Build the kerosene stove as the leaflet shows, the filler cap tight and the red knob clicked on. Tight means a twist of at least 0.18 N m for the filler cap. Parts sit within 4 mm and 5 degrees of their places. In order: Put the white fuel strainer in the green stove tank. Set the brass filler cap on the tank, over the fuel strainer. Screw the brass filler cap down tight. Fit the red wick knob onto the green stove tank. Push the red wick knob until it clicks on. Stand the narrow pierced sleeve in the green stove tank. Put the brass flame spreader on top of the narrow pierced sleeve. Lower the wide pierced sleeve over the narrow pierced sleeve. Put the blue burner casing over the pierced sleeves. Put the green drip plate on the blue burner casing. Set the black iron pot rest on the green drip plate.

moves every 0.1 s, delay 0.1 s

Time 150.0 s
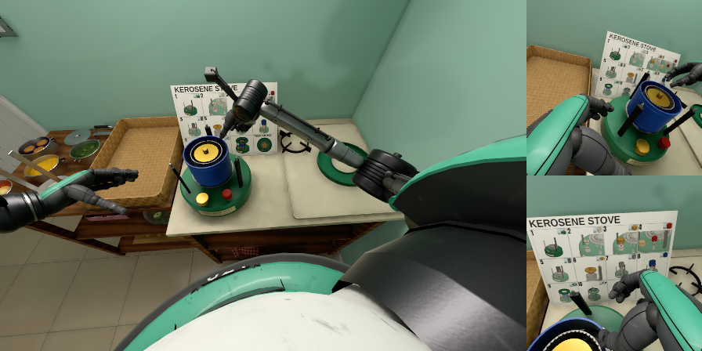C555 R474596364445583502531519593058t515511624i524583625m507586625r490541563l478540557e568578306 L413596306579559514525489404096t515512623i521394624m504394625r487393622l472396602e412593203 E480554

R544512501500508494500t500487500i500512500
R545514501499509493500m500504500r500500502l501500501
R548515502499510493500r500499501
R549516502499510492500r500499501e529492490
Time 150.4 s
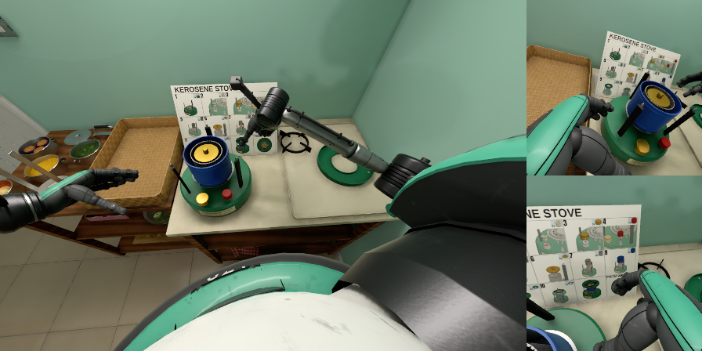C555 R493602365453588508544516588082t515498624i524595625m507596625r490541565l479539559e579577301 L413596306579559514525489404096t515512623i521394624m504394625r487393622l472396602e412593203 E480554

R550517502498510492500
R549517501498511492500
R549518501498511492500
R548518502497511492500
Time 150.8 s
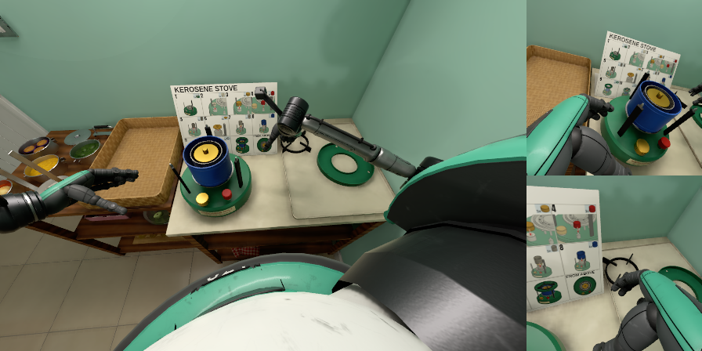C555 R511608365463592512557513581082t515498624i524595625m507595625r490540566l479540559e588574298 L413596306579559514525489404096t515512623i521394624m504394625r487393622l472396602e412593203 E480554

R548518502497512492500
R548518502496512491500e516490493
R548519502496512491500e514490495
R548519502496512491500e512491495
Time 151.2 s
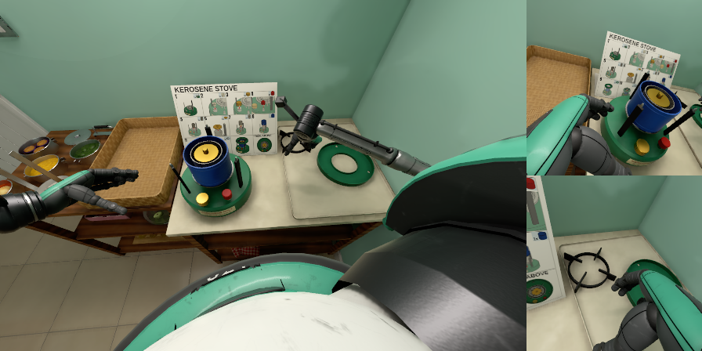C555 R532616366476596512571509570082t515498624i524595625m507595625r490540566l479540559e595571294 L413596306579559514525489404096t515512623i521394624m504394625r487393622l472396602e412593203 E480554

R548521502495513492500
R548520503495513492500
R547522503494513492500
R546523503494514491500
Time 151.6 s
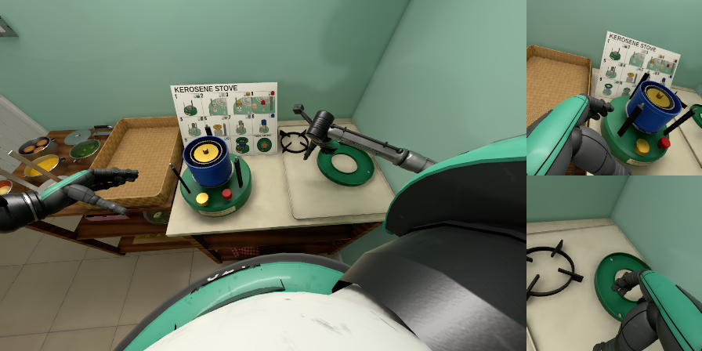C555 R555626367490599508584504553082t515498624i524595625m507595625r490540566l479540559e600568291 L413596306579559514525489404096t515512623i521394624m504394625r487393622l472396602e412593203 E480554

R544524502494513492500
R535524502495510494500
R524522501497506496500
R512514500
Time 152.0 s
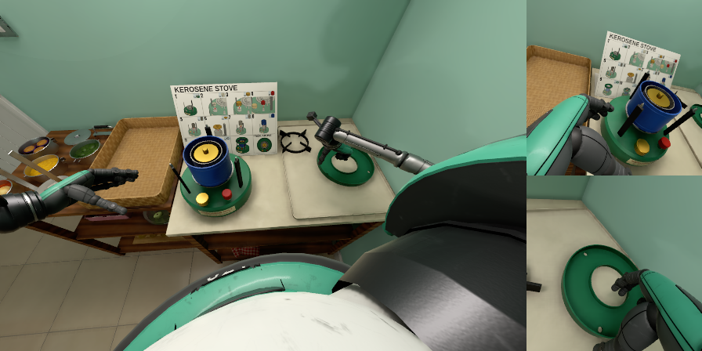C555 R570636368499600501591500540082t515498624i524595625m507595625r490540566l479540559e599570291 L413596306579559514525489404096t515512623i521394624m504394625r487393622l472396602e412593203 E480554

hold
hold
hold
hold
R499513501
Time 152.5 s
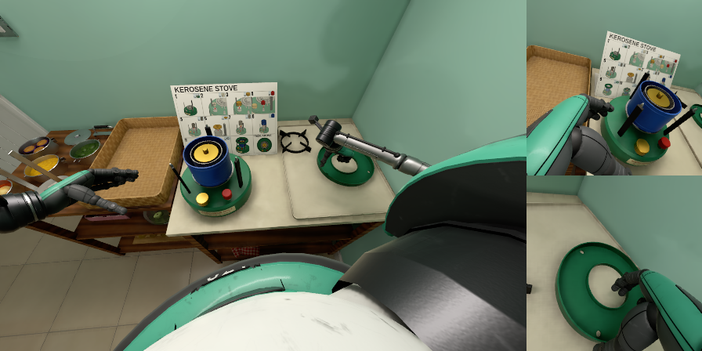C555 R571637368500600502592499540082t515498624i524595625m507595625r490540566l479540559e599570291 L413596306579559514525489404096t515512623i521394624m504394625r487393622l472396602e412593203 E480554

R499525501499500500500
R498530501e490510502
R499525501
R499519500
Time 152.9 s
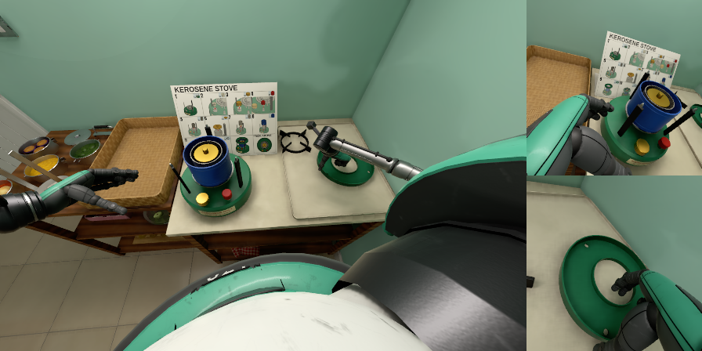C555 R571646368500600500592500540082t515498624i524595625m507595625r490540566l479540559e595574291 L413596306579559514525489404096t515512623i521394624m504394625r487393622l472396602e412593203 E480554

R500512500
R500506499
hold
hold
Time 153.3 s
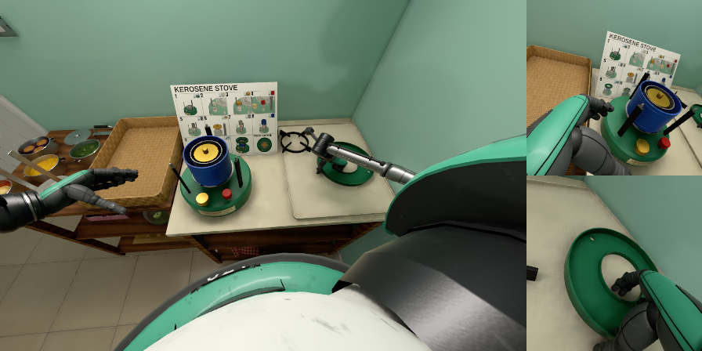C555 R571651368500600501592499540082t515498624i524595625m507595625r490540566l479540559e594575291 L413596306579559514525489404096t515512623i521394624m504394625r487393622l472396602e412593203 E480554

R500501500
Rt500504500i500496500m499497500
Rt500506500i500494500m500495500
Rt500506500i500494500m500494500
Rt500506500i500494500
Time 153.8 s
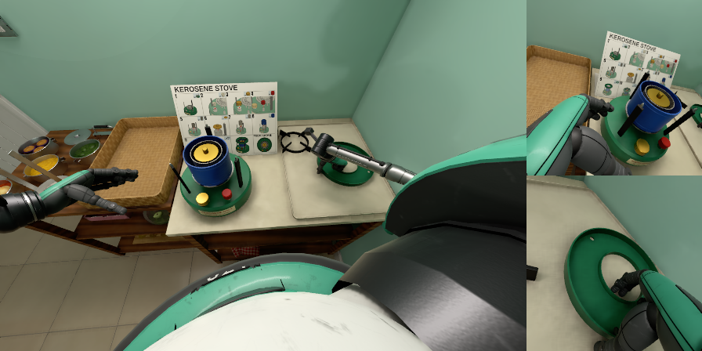C555 R571651368500600501592499540073t515503624i524590625m507592625r490540566l479540559e594575291 L413596306579559514525489404096t515512623i521394624m504394625r487393622l472396602e412593203 E480554

Rt500506500i500494500m500495500
Rt500506500i500499500m500495500
Rt500506500m500495500
Rt500506500m500495500
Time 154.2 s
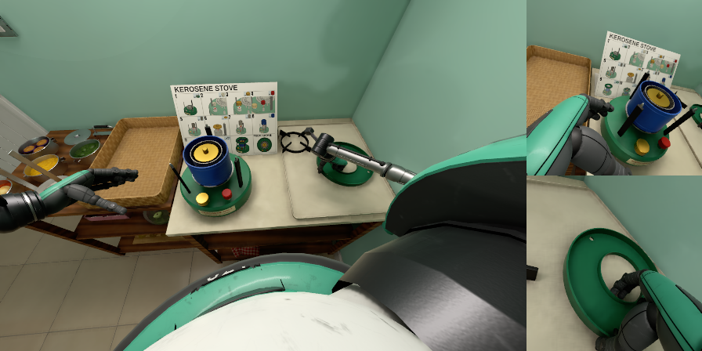C555 R571651368500600501592500540065t515507624i524586625m507588625r490540566l479540559e594575291 L413596306579559514525489404096t515512623i521394624m504394625r487393622l472396602e412593203 E480554

Rt500506500m500495500
Rt500501500m500499500
Rt501515499i499492500m500494500r500500499
Rt502530495i499484499m499486498r500500497l500500498
Rt504542490i499479498m499480496
Rt504540490r500500497l501500497
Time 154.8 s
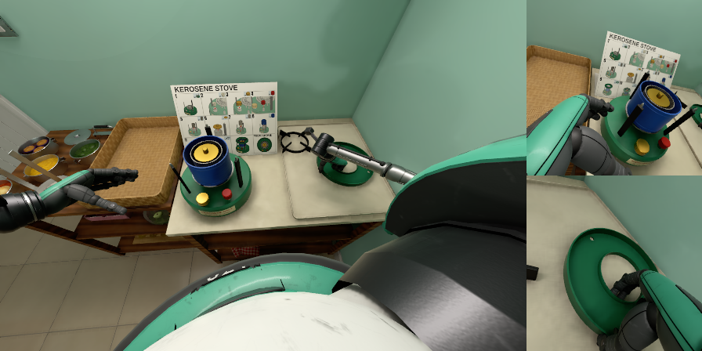C555 R571651368500600501592500540058t515512624i524585625m506584625r490540564l479540557e594575291 L413596306579559514525489404096t515512623i521394624m504394625r487393622l472396602e412593203 E480554

Rt504541489i499478497m499479495r500500497
Rl501501498
Rr500500497l500500498
R500500500
R500495500r500501497l500500498
R499486500500499500500
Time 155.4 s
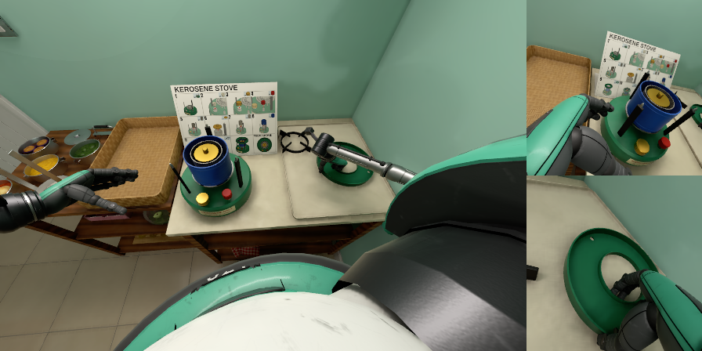C555 R570651368500600501592500540057t515512624i524585625m506584625r490540559l479540554e594575291 L413596306579559514525489404096t515512623i521394624m504394625r487393622l472396602e412593203 E480554

R496474501500495500500
R491464502500490499500r500501498l500501498
R484455502501485499500
R477451502501482499500
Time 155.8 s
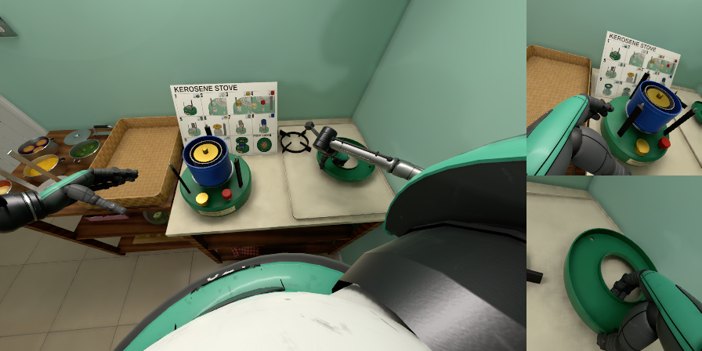C555 R569642368500600500589500546057t515512624i524585625m506584625r490541557l479540552e597571291 L413596305579559514525489404096t515512623i521394624m504394625r487393622l472396602e412593203 E480554

R472450502500481500500r499501499l500501499
R469452502500480500500e506483507
R468454500500480500500e503485508
R467456499500481499500e500489509
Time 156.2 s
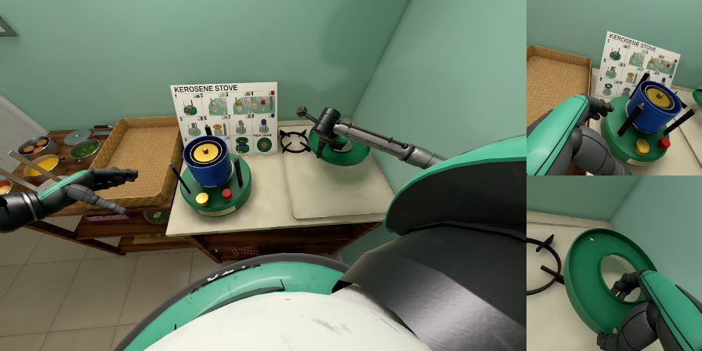C555 R558622369500600501573500568057t515512624i524585625m506584625r490542556l478542551e601564293 L413596306579559514525489404096t515512623i521394624m504394625r487393622l472396602e412593203 E480554

R465457498500481499500
R464458497500480500500
R464460495500480500500
R464461494501481500500
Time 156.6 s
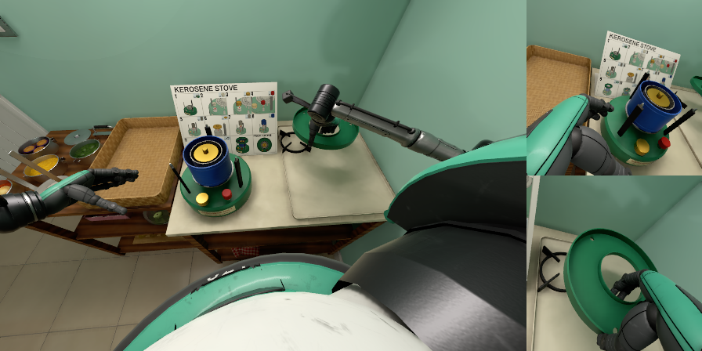C555 R542603368500600500548500588057t515512624i524585625m506584625r490542556l478542551e600560298 L413596306579559514525489404096t515512623i521394624m504394625r487393622l472396602e412593203 E480554

R463463493501481500500
R463464492500480500500
R463465491500480500500
R463466490501481500500
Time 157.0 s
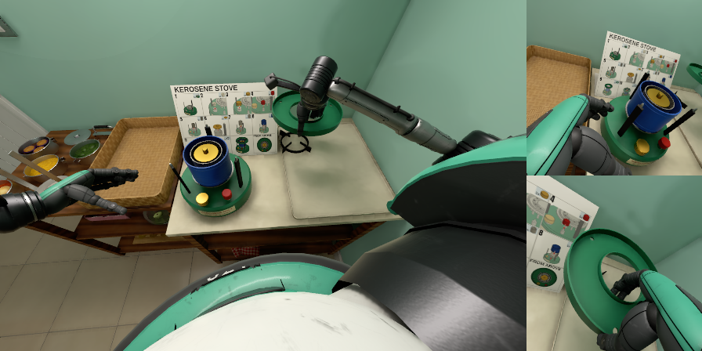C555 R527588365500600500522500598057t515512624i524585625m506584625r490542556l478542551e594560303 L413596306579559514525489404096t515512623i521394624m504394625r487393622l472396602e412593203 E480554

R463468488501481500500
R463469486500480500500
R463471485500480500500e481495516
R463472484501481501500
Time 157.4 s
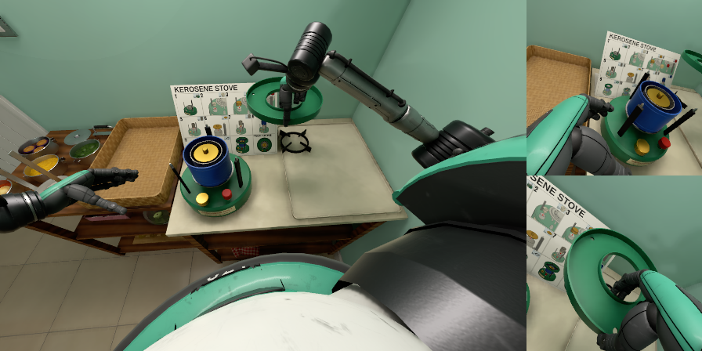C555 R511575360501600500494500600057t515512624i524585625m506584625r490542556l478542551e586560310 L413596306579559514525489404096t515512623i521394624m504394625r487393622l472396602e412593203 E480554

R463475482501481501500
R462477480500480501500
R462482478500480500500
R462486476500481500500t502541488r500501500
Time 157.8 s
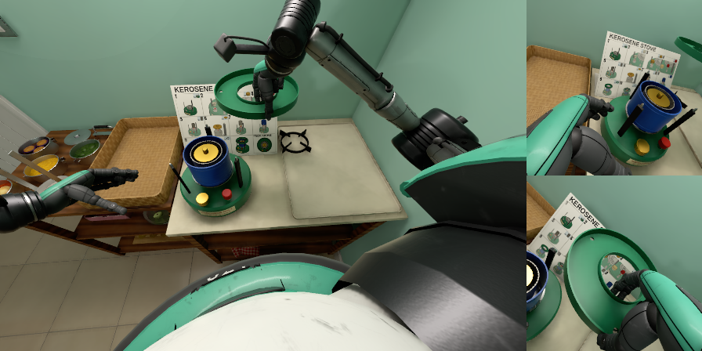C555 R498566353500600500470500596057t515512624i524585625m506584625r490542556l478542551e579559314 L413596306579559514525489404096t515512623i521394624m504394625r487393622l472396602e412593203 E480554

R463493474501481501500
R464501474501480501500
R469513475500480501500
R474524477500481501500
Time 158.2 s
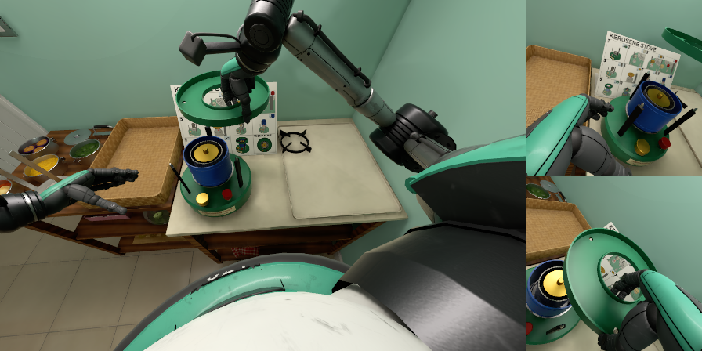C555 R481564342501600501442500581057t513512624i524585625m506585625r490543556l478542551e568560318 L413596306579559514525489404096t515512623i521394624m504394625r487393622l472396602e412593203 E480554

R481534482500481501500
R487538487500481501500t505541489
R494537492500483501500
R497532495501486501500
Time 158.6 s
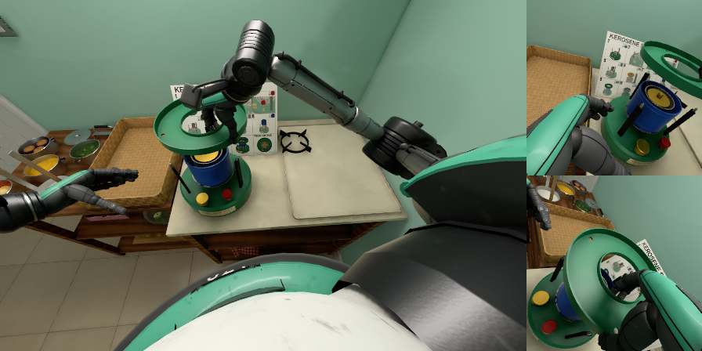C555 R473578335501600500422501563057t513512624i524585625m506585625r490543556l478542551e570567314 L413596306579559514525489404096t515512623i521394624m504394625r487393622l472396602e412593203 E480554

R499525498501491501500
R500518499
R500510500500499500500
R500505500500500501500
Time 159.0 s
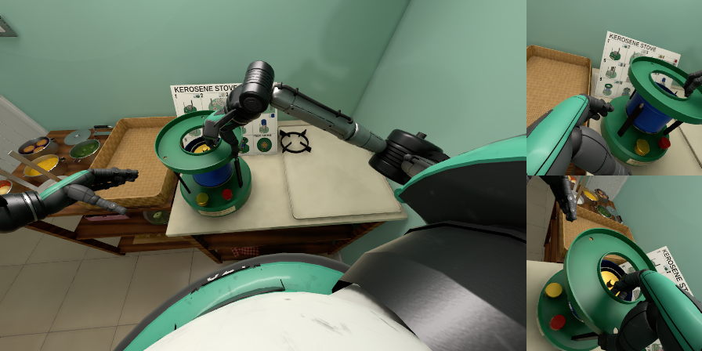C555 R473588334501600501416500554057t514512624i524585625m506585625r490543556l478542551e572569311 L413596306579559514525489404096t515512623i521394624m504394625r487393622l472396602e412593203 E480554

hold
hold
hold
hold
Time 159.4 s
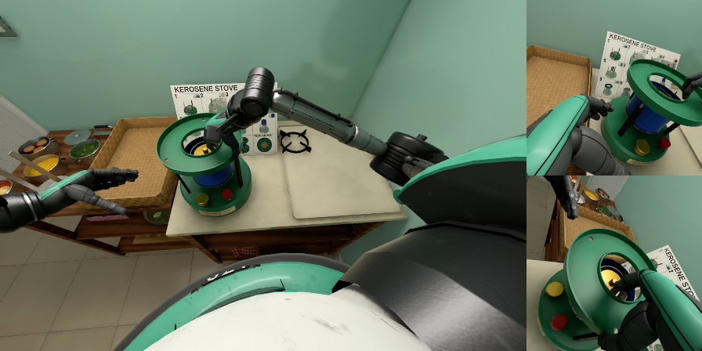C555 R473589334500600500416500554057t514512624i524585625m506585625r490543556l478542551e573569311 L413596306579559514525489404096t515512623i521394624m504394625r487393622l472396602e412593203 E480554

R501501499501500501500
R502504499
R502509498501501501500t506541488i498478497e506500497
R501513499
R501513499
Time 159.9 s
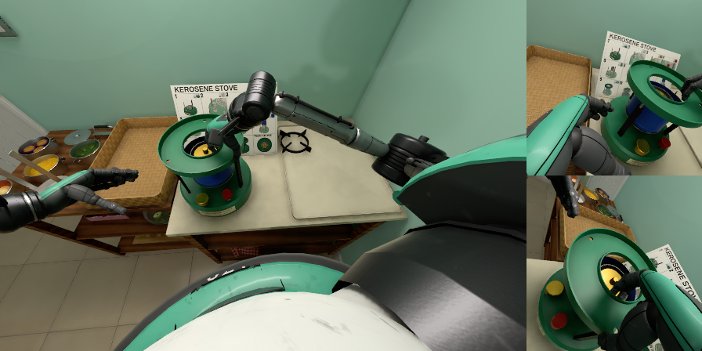C555 R473592334500600501416499555057t515512624i523585625m506584625r490543556l478542551e575570310 L413596306579559514525489404096t515512623i521394624m504394625r487393622l472396602e412593203 E480554

R500510499501500501500
R500507500
R500505500
hold
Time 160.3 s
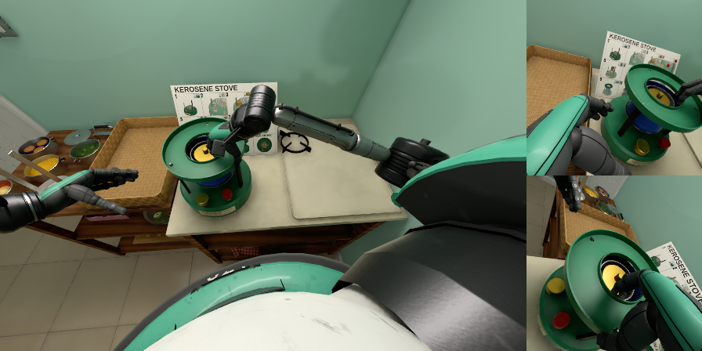C555 R473596334499600502416498554057t515512624i523585625m506584625r490543556l478542551e576571308 L413596306579559514525489404096t515512623i521394624m504394625r487393622l472396602e412593203 E480554

hold
Rt503541488
hold
R501500500500500500500t502532493i499483498m500484497
R501500500500501500500t501511499i500494500m500494499
R500500500500502500500t500499500i500501500m500501500
hold
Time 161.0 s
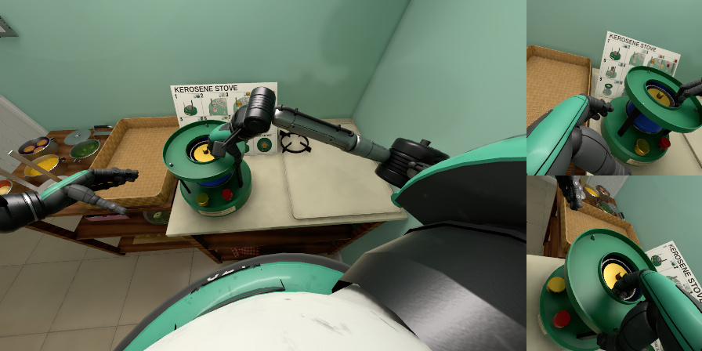C555 R474596334500600501417499555059t515511624i523585625m507585625r490543556l478542551e575571309 L413596306579559514525489404096t515512623i521394624m504394625r487393622l472396602e412593203 E480554

R500499500500499501500t501499500i500502500m500502500
R500499500500500501500t501499500i500502500m500502500
R500498500500501500500t501495500i500506500m500505500r500499501l500499501
R500489499t501487499i500510500m500510500r500499502
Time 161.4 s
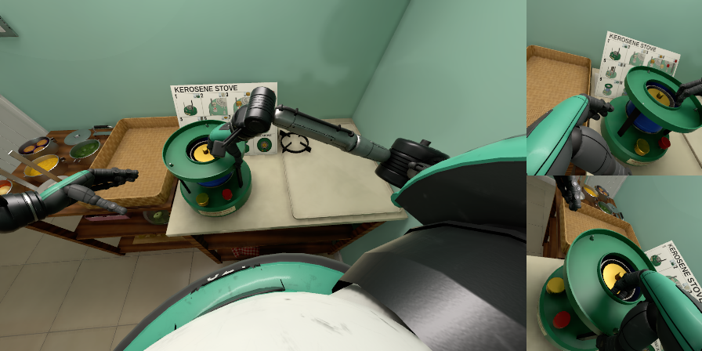C555 R473596334499600501417498556064t515508624i523588625m507588625r490543556l478542551e575571308 L413596306579559514525489404096t515512623i521394624m504394625r487393622l472396602e412593203 E480554

R500481500500499500500t500490500m500508500r500498506l501498505
R500485500500498500500t500495500i500503500m500503500r500499504l501499504
R500494500t500501500i500498500m500498500l501499506
Rt500502500i500497500r500498503
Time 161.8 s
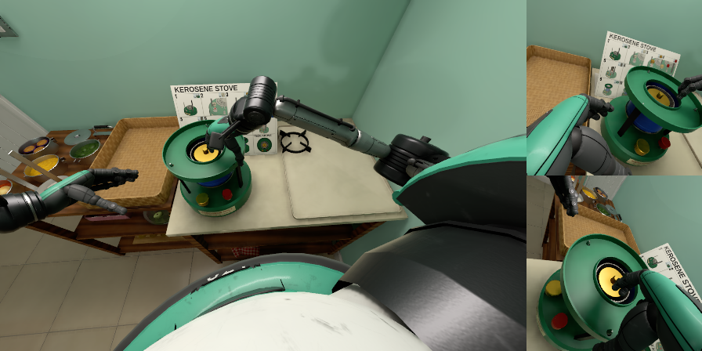C555 R473591334499600501416498555083t515498624i523597625m507596625r490541561l478540555e575570310 L413596306579559514525489404096t515512623i521394624m504394625r487393622l472396602e412593203 E480554

Rr500498503l500499504
R501498500t500504500i501498500m500497500r500500504
R506489501t500510500i501493500m500492500r500501503
R513480502500501500500t500513500i500488500m500488500
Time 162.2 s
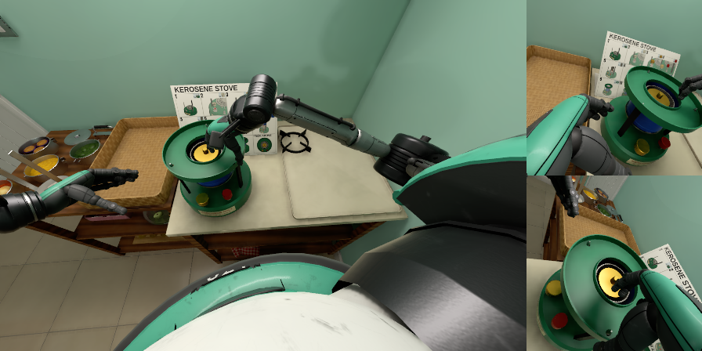C555 R474590334499600501416499554075t515502624i524593625m507592625r490540565l478539560e575569310 L413596306579559514525489404096t515512623i521394624m504394625r487393622l472396602e412593203 E480554

R529482507500502500500t500513500i500488500m500488500
R544490512500502500500t500512500i500488500m500488500
R552501518500502500500t500510500i500488500m500488500
R552509522500503500500t500509500i500488500m500488500
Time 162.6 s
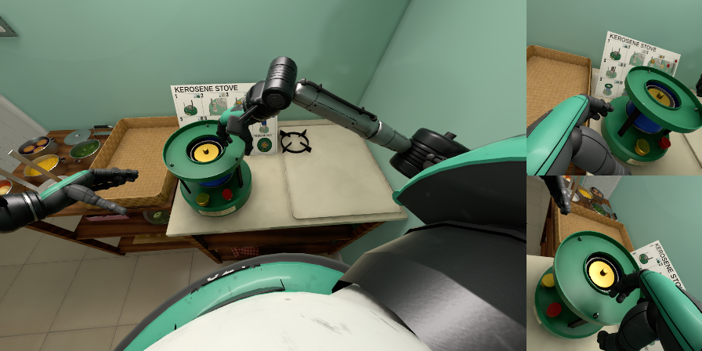C555 R487585337499600502417498556044t515518624i524577625m507577625r490540566l478539560e589563306 L413596306579559514525489404096t515512623i521394624m504394625r487393622l472396602e412593203 E480554

R548516525t500508500i500495500m500495500
R544520528500502499500t500502500i500495500m500496500
R540523532499503499500t500502500
R537525535499503500500t500502499m500497499
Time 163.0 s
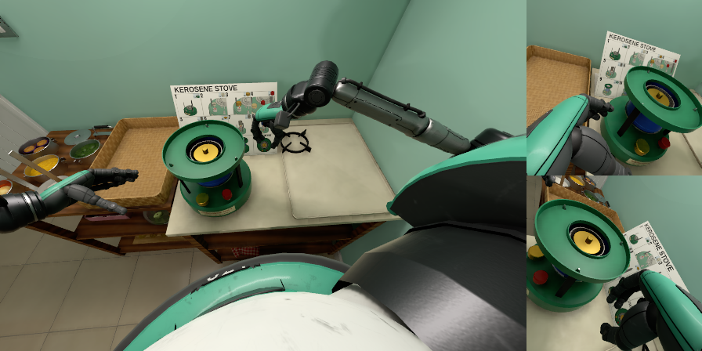C555 R504590347499600502419498559028t515525624i524569625m507568625r490540566l478539560e601557299 L413596306579559514525489404096t515512623i521394624m504394625r487393622l472396602e412593203 E480554

R534527537500503500500t501515496i499492498m499492497r500500498l501501498
R531528538501503500500t500501500i500498500m500499500r500500501l501500500
R527529540500503500500t501511497i499494498m500495498r500500499l501500499
R523530541500502500500t499494502i500504501m500504502r500500501l500500501
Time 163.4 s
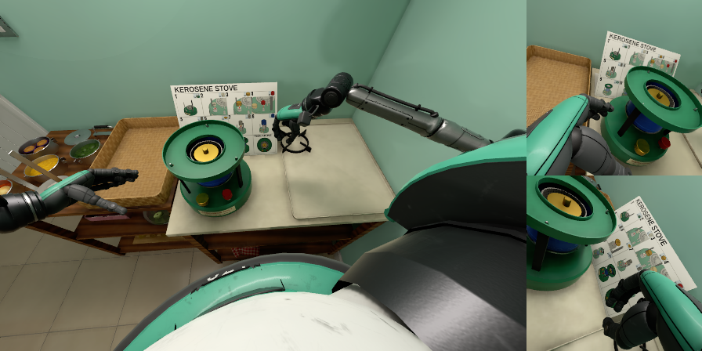C555 R520602364499600501422499563016t516532623i523563625m506563624r490540566l479539559e604556295 L413596306579559514525489404096t515512623i521394624m504394625r487393622l472396602e412593203 E480554

R520530543500502500500
R517531544501503500500
R513531544501503500500
R509531543501503500500
